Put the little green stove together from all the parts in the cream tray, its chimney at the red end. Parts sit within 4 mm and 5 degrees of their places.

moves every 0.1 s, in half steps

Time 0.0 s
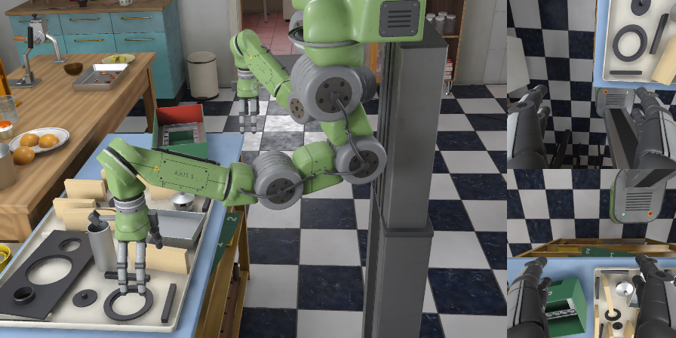C529 R489679655500600500492500400126t518426647i518574647m482574647r482426647e533643597 L433679475500600500507500600126t518574647i518426647m482426647r482574647e506638487

R502498499 L502498499t500499500i500501500m500501500r500499500
R498498505 L501502502500506500500t500494500i500506500m500506500r500494500
R489500515 L497504510500514500500t500488500i500512500m500512500r500488500
R480502536500502500500 L491510521500532500500t500489500i500512500m500512500r500488500
R472506560500504500500 L485516534500552500500t500491500i500511500m500511500r500489500
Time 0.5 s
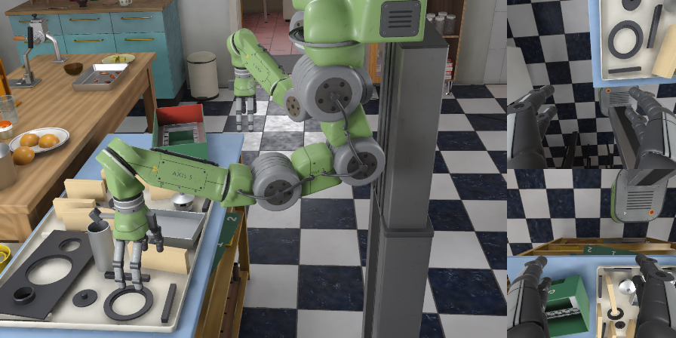C529 R486679660500600500491500400126t518426647i518574647m482574647r482426647e530643601 L431681477500600500523500597108t518562647i518438647m482438647r482562647e505639488

R489516575500510500500e469500553 L481524546500570500500t500494500i500511500m500511500r500489500
R518530579501518502500e486498529 L479528556500582500500t500495500i500511500m500511500r500489500e484520513
R553542570501524502500 L478530560500588500500t500495500i500511500m500511500r500489500
R575544559503528501500 L481528561501592502500t500493500i500511500m500511500r500489500
R585546546503528501500 L483530562501592502500t500492500i500511500m500511500r500489500
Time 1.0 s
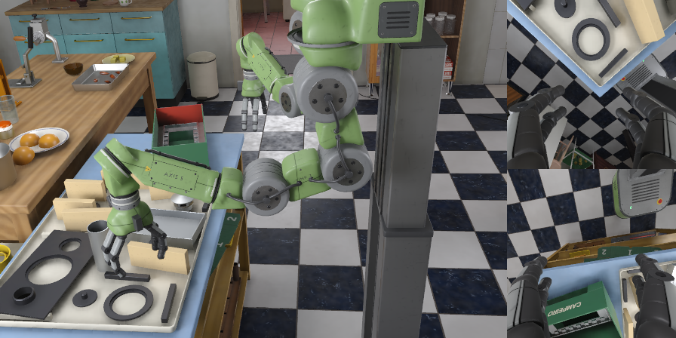C529 R495689678500600499474499404126t518426647i518574647m482574647r482426647e528644611 L425688492500600499584500555083t518553647i518454647m482454647r482546647e501644492

R589546541503528501500 L483530562503592501500t500492500i500511500m500511500r500489500
R589548536502528499500 L484530564502592499500t500491500i500512500m500512500r500488500
R590548533502528499500 L487532565500590500500t500491500i500512500m500512500r500488500
R593548528502528499500 L489530566501590502500t500491500i500511500m500511500r500489500
R594546526502528499500 L492530568503592501500t500490500i500505500m500505500r500494500
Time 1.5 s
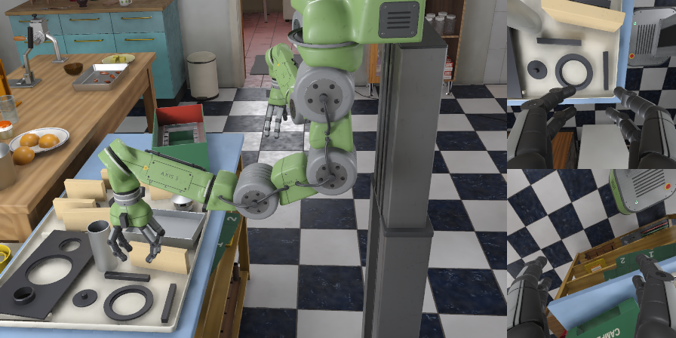C529 R518701687499600500451500413126t518426647i518574647m482574647r482426647e533651612 L422696510500600500597500477053t518539647i518470647m482470647r482530647e496650497

R595546519500528500500 L495530569502592499500t500488500i500504500m500504500r500496500
R598548513500528500500 L497530570500592500500t500499499i500503499m500503499r500497499
R598546509501528497500 L500530571500592500500t500492498i500515496m500515496r500486496
R594544504501528497500 L502530570503590501500t500496500i500501500m500501500r500499500
R582538500502524499500 L503530569503590501500t500494499i500506499m500506499r500494499
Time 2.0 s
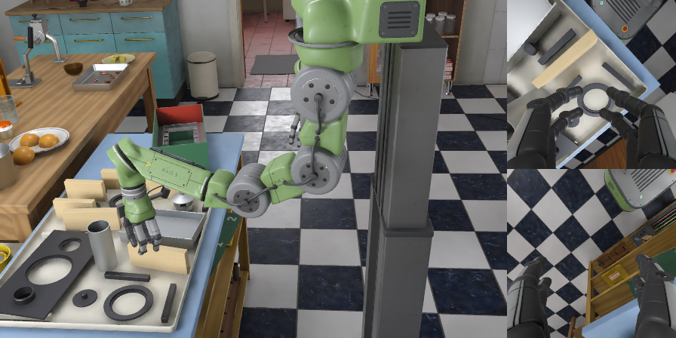C529 R542714690499600499430499428126t518426647i518574647m482574647r482426647e539656613 L421705528500600500550500413034t518528646i518478645m482478645r482522645e493654504

R563530497502518499500 L506530571503590501500t500487497i500512496m500512496r500488496
R540518497501510497500 L510530569500588500500t500499501i500495501m500495501r500505501
R521508498499506498500 L510528565500584500500i500492502m500492502
R509502496 L510522552500570500500t500506502
L508514538503550501500
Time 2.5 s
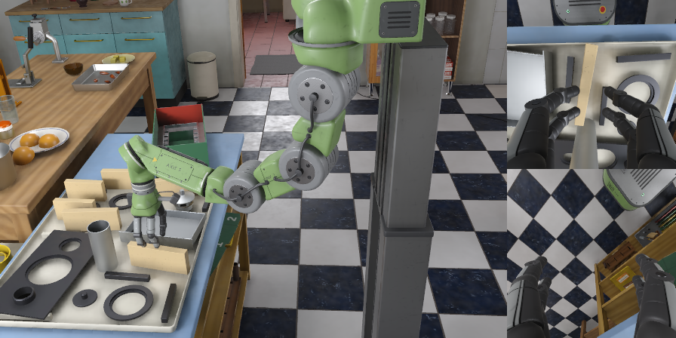C529 R550717690500600499425500433126t518426647i518574647m482574647r482426647e541658614 L422712545500600499482499402036t518527647i518474647m482474647r482526647e491655511

R501498497 L507508523503530501500
L504504511503516501500
L503500501500506500500
hold
hold
hold
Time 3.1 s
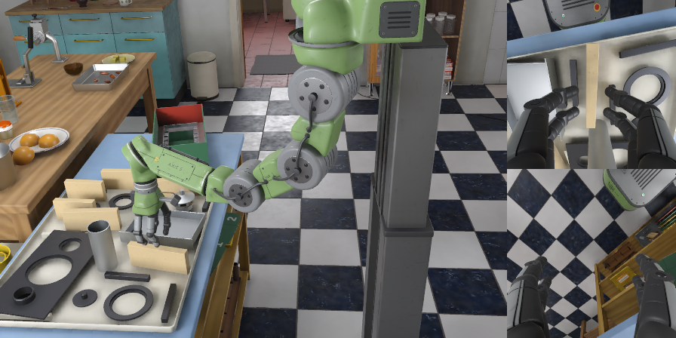C529 R549717690500600499425500433126t518426647i518574647m482574647r482426647e541658613 L423713547500600500471500404038t518527647i518473647m482473647r482527647e491656512

hold
hold
R503496497 L503498497
hold
Le501510497
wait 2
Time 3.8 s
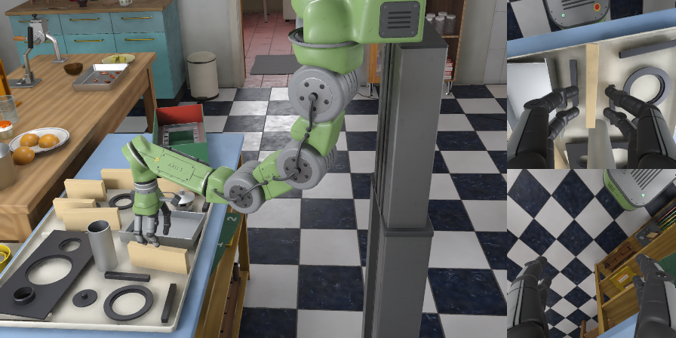C529 R550717690500600500425500433126t518426647i518574647m482574647r482426647e541658613 L423713547500600500471500404038t518527647i518473647m482473647r482527647e491656512

hold
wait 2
L501506497
L501516497
L502530499
L500538500501500502500
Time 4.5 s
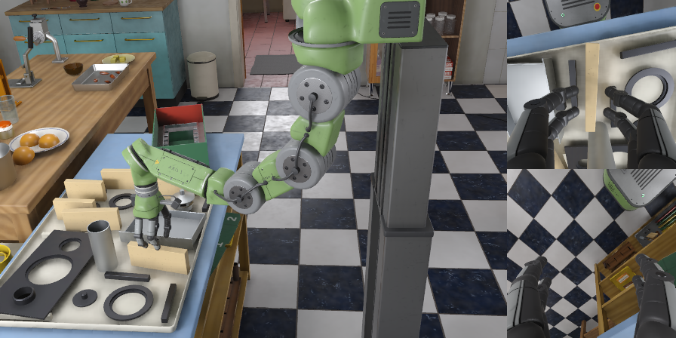C529 R550717690500600500425500433126t518426647i518574647m482574647r482426647e541658613 L423716547500600500471500404038t518527647i518473647m482473647r482527647e491657512

L500536500
L501528497
L503516497
L501506497
L502502499
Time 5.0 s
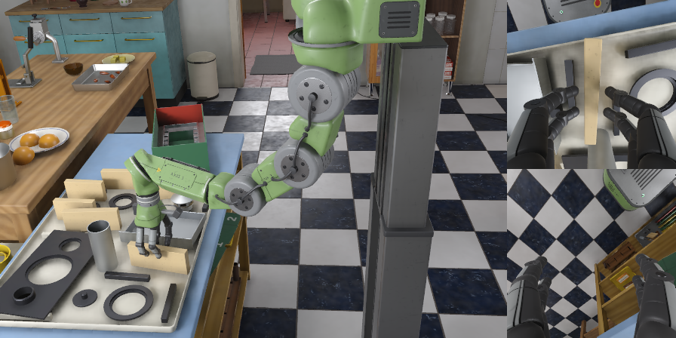C529 R550717690500600500425500433126t518426647i518574647m482574647r482426647e541658613 L423722547500600500471500404038t518527647i518473647m482473647r482527647e492658512

hold
hold
hold
Lt500494500i500506500m500506500r500494500
Lt500489500i500512500m500512500r500489500
Lt500488500i500512500m500512500r500488500
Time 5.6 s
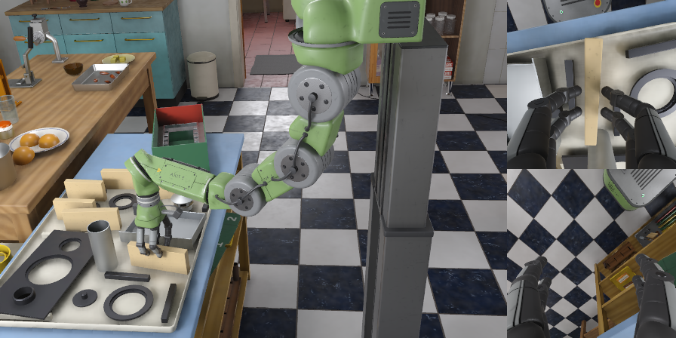C529 R550717690500600500425500433126t518426647i518574647m482574647r482426647e541658613 L423723547500600500471500404024t518520647i518480647m482480647r482521647e492658512

Lt500495499i500508498m500508498r500492498
Lt500489495i500517493m500517493r500483493
Lt500483491i500526487m500525487r500475487
Lt500481491i500526487m500526487r500474487
Li500526487m500526487r500474487
Lr500474488
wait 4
L501496497
hold
hold
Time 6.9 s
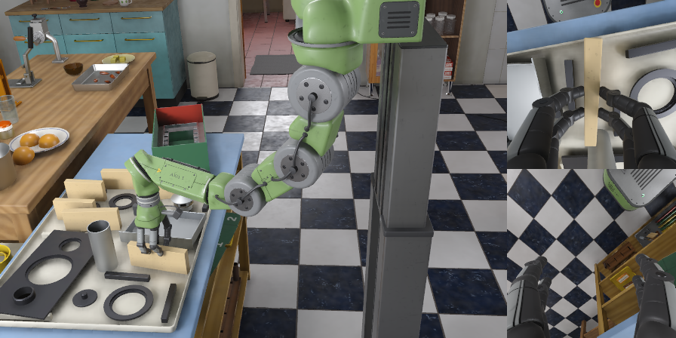C529 R550717690500600499425500433126t518426647i518574647m482574647r482426647e541658613 L423723547500600500471500404015t518516645i518484646m482484646r482516645e492658512

L502482499
L504464500502504499500
L508438505504514499500
L515416511506526498500
Re500498500 L527398526510548494500e498486505
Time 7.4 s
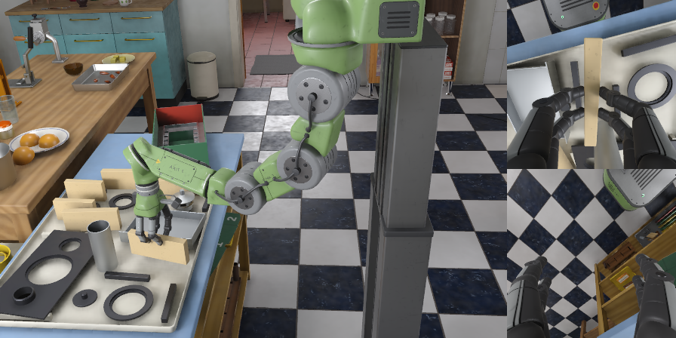C529 R550717690500600499425500433126t518426647i518574647m482574647r482426647e541658613 L424712549500600502463502407015t518516645i518484646m482484646r482516645e492657512

Re499506498 L539392534515568490500
L545400538516580485500
L548414539515584483500
L548432539512582482500
L544444536510578481500
